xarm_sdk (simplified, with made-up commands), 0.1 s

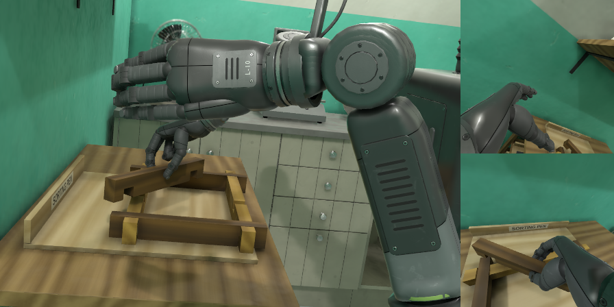R 521 -221 113, 24 33 -91, 80 -59 0, 20, tips 14 29 124, 23 64 125, 7 64 125, -10 43 56, -22 42 51. L 498 261 349, 34 -88 -33, -94 -34 -5, 96, tips 15 12 123, 21 -106 124, 4 -106 125, -13 -107 122, -28 -104 102. Base. Camera 489 832 406, -10 -97 -22, -99 8 11
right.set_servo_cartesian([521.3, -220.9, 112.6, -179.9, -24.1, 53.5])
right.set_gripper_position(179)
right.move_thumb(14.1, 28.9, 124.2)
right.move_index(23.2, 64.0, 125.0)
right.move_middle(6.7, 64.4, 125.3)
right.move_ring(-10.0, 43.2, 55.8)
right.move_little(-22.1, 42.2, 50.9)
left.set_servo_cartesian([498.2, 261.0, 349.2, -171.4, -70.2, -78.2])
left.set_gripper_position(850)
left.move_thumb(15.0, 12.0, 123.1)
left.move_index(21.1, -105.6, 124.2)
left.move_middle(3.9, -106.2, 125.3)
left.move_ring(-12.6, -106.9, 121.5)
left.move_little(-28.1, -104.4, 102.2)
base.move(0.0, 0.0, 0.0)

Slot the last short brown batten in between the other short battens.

right.set_servo_cartesian([501.4, -223.6, 113.5, -179.8, -24.1, 43.5])
right.set_gripper_position(47)
right.move_thumb(16.9, 55.1, 115.1)
right.move_index(21.5, 50.4, 120.3)
right.move_middle(5.3, 51.5, 119.3)
right.move_ring(-10.1, 43.4, 55.7)
right.move_little(-21.7, 42.2, 50.8)
left.set_servo_cartesian([498.4, 261.4, 349.6, -171.2, -70.2, -78.4])
base.move(0.0, -0.1, 0.0)
